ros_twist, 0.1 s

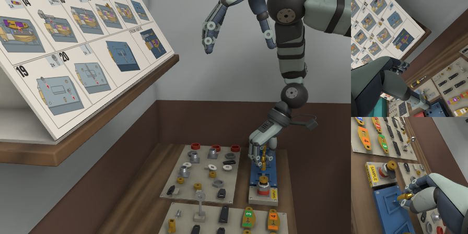R 397 -273 861, 0 0 -100, 93 36 0, 7, tips 13 28 104, 20 49 105, 5 46 105, -8 35 48. L 487 21 1233, 0 0 -100, -100 0 0, 81, tips 13 10 103, 18 -89 104, 3 -89 105, -11 -90 102. Base. Camera 537 585 1320, 10 -93 -34, -99 -9 -6

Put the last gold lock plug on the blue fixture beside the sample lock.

right_twist: {linear: {x: -0.005, y: 0.002, z: -0.003}, angular: {x: 0.00, y: 0.00, z: 0.00}}
right_gripper: {position: 0.000}
right_thumb: {thumb_x: 0.000, thumb_y: 0.000, thumb_z: 0.000}
right_index: {index_x: 0.000, index_y: 0.000, index_z: 0.000}
right_middle: {middle_x: 0.000, middle_y: 0.000, middle_z: 0.000}
right_ring: {ring_x: 0.000, ring_y: 0.000, ring_z: 0.000}
left_twist: {linear: {x: 0.004, y: -0.002, z: -0.002}, angular: {x: 0.00, y: 0.00, z: 0.00}}
left_gripper: {position: 0.081}
left_thumb: {thumb_x: 0.000, thumb_y: 0.000, thumb_z: 0.000}
left_index: {index_x: 0.000, index_y: 0.000, index_z: 0.000}
left_middle: {middle_x: 0.000, middle_y: 0.000, middle_z: 0.000}
left_ring: {ring_x: 0.000, ring_y: 0.000, ring_z: 0.000}
cmd_vel: {linear: {x: 0.000, y: 0.000}, angular: {z: 0.00}}
